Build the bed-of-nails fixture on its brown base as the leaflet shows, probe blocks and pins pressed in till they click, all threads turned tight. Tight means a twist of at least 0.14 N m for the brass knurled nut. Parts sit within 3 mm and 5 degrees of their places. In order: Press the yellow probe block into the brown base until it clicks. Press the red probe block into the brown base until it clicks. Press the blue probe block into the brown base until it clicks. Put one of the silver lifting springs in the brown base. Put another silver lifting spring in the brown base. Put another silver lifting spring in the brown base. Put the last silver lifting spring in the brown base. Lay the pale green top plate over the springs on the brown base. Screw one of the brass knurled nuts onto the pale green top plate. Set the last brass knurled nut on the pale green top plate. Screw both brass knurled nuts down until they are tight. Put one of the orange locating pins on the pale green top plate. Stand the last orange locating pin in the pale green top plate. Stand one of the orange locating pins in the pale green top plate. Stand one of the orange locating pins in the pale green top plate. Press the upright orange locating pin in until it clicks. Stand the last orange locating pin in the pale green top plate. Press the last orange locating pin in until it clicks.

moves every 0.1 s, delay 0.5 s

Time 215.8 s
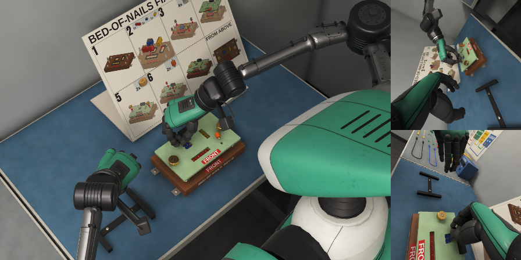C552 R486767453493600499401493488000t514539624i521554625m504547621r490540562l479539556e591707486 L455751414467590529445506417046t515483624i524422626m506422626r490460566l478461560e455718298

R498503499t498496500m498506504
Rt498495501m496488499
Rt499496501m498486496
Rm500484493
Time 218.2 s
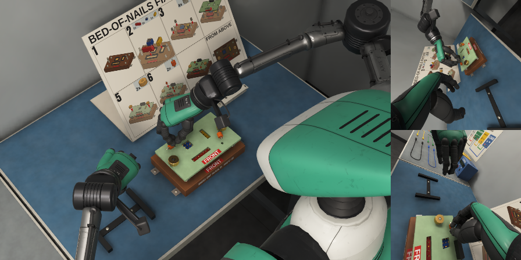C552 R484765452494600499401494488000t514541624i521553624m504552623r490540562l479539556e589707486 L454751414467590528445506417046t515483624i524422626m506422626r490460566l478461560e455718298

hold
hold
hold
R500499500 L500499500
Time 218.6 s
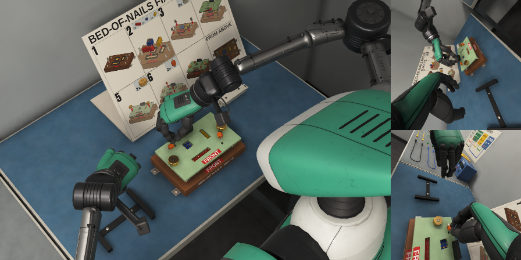C552 R484762452494600499401494488000t514541624i521552625m504552623r490540562l479539556e590706486 L454751414467590528445506417046t515483624i524422626m506422626r490460566l478461560e455718298

R501493500e501508501 L501493500e501498500
R501484500e503513500 L501484499e502495501
R501476500e503509498 L501476499e503490501
R502473499e501505496 L501473499500500501500e503488502
R501473499e500504495 L501472500e502488503
R500475501e499503494 L500474501e502490504
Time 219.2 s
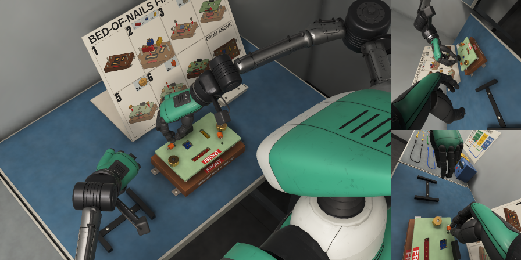C552 R484761452494600499401494488000t514541624i521552625m504552623r490540562l479539556e590707486 L454750414467590528445506417046t515483624i524422626m506422626r490460566l478461560e455718299

R499479501e499503493 L499479501e502491504
R499485501e499503492 L499485501500500499500e503492503
Re498509493 Le503499503
hold
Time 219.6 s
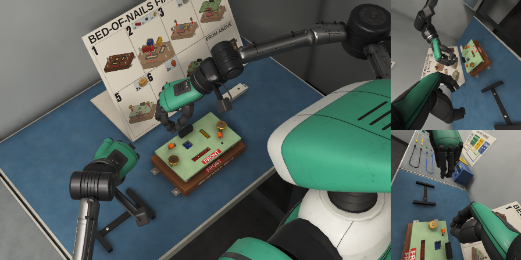C552 R484749452494600499401494488000t514541624i521552625m504552623r490540562l479539556e591710485 L455738413466590529445506417046t515483624i524422626m506422626r490460566l478461560e456713300

Re499508499
R500499501500500500500
hold
hold
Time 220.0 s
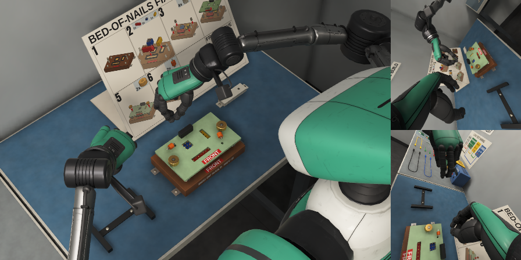C552 R484742452493600499401493488000t514541624i521552625m504552623r490540562l479539556e590711482 L454731414467590529445507417046t515483624i524422626m506422626r490460566l478461560e457710301

Rt500498500i500503501m500499499
Rt500485503i501519504m501492490
R500499500t500469503i498530504m502487472r500500501l500500501
Rt501460501i495542499m502490463r500500502l500500502
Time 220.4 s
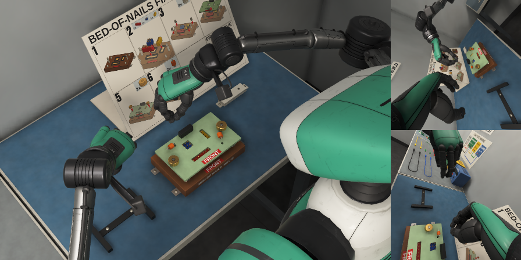C552 R484743452494600499401494488000t514541624i521552625m504552623r490540562l479539556e590713481 L454732414467590529445506417046t515483624i524422626m506422626r490460566l478461560e457711301

Rt501466497i496529497m501500466
Rt501476496i496521495m500503482r500500502l500500502
Rt500487497r500500502
Rm500502497
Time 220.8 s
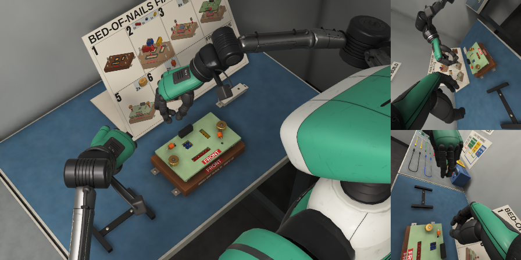C552 R484743452494600499401494488016t514526627i522571629m505543610r490540562l479539557e590713481 L454732414467590529445506417046t515483624i524422626m506422626r490460566l478461560e457711301

Rt500501500i499499500
R507504502500498500500t500508501i499492501
R518509505500495499500t500512501i500489501
R530516509500492499500t500514501i500486501
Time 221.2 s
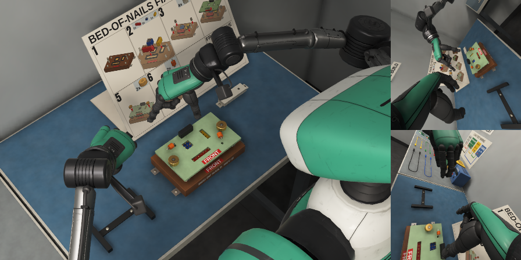C552 R484743452494600499401494488069t515489624i516604624m506542577r490540565l479539559e590713481 L454732414467590529445506417046t515483624i524422626m506422626r490460566l478461560e457711301

R539520512500490499500t500512500i500487500
R544523513500489498500t500512500i500488500
R544524513500489498500t500512500i500489500
R535525510500491498500t500512500i500488500
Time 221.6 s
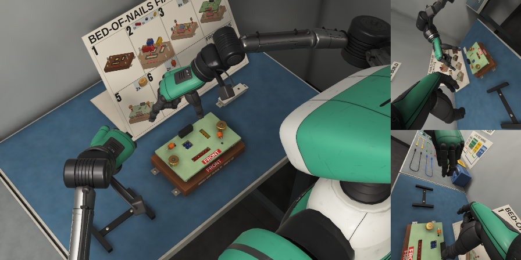C552 R487745453495600499401494484059t515496624i515597625m506544574r490540566l479539559e594714481 L454732414467590529445506417046t515483624i524422626m506422626r490460566l478461560e457711301

R522525506500494499500t500510500i500488500
R510521503500497499500t500509500i500495500
R503514501t500502500i500495500
R500507500t500503500
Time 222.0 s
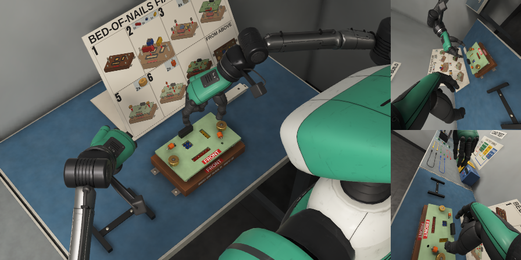C552 R505754458496600498405496469036t515512625i515581625m506544574r490540566l479539559e612714480 L454732414467590529445506417046t515483624i524422626m506422626r490460566l478461560e457711301

Rt500506499i500492499m500500499
R500500500t500501500i500499500m500499500
Rt500501500m500500501
Rm500500501
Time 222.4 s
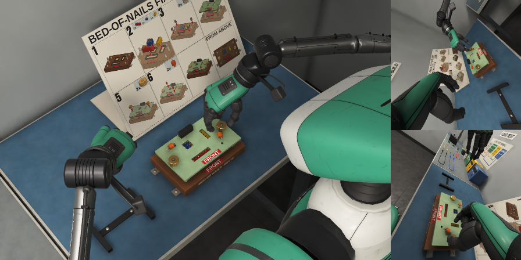C552 R511763460498600498407497464020t515522625i515571626m506544574r490540566l479539559e618715479 L454732414467590529445506417046t515483624i524422626m506422626r490460566l478461560e457711301

hold
hold
R500505499
R500510499
R500512499
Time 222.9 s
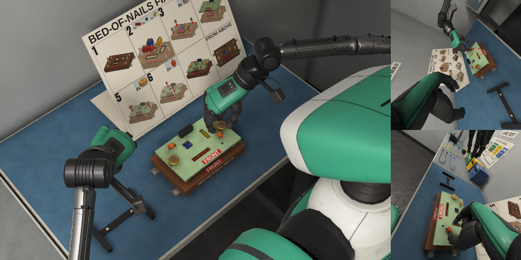C552 R511764460498600498407497464016t515525624i515568626m506543575r490540566l479539559e617715479 L454732414467590529445506417046t515483624i524422626m506422626r490460566l478461560e457711301

R499511500
R499509500
R500506500
hold
hold
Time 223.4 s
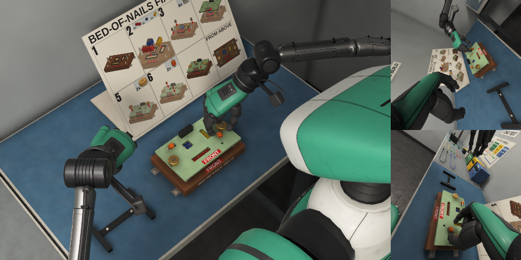C552 R511767460498600498407497464016t515525624i515568626m506543575r490540566l479539559e617716479 L454732414467590529445506417046t515483624i524422626m506422626r490460566l478461560e457711301

Rt500505500i500495500
hold
Rt500505500i500494500
Rt500505500i500494500
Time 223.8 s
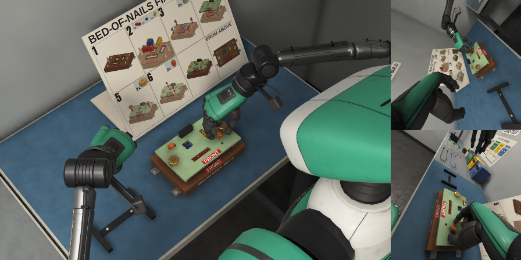C552 R511769460498600498407497464015t515525624i515568626m506543575r490540566l479539559e617717478 L454731414467590529445506417046t515483624i524422626m506422626r490460566l478461560e457711301

Rt500505500i500494500
Rt500505500i501494500
Rt500506500i501494500
Rt500501500
Rt500506498i500495498m500500499
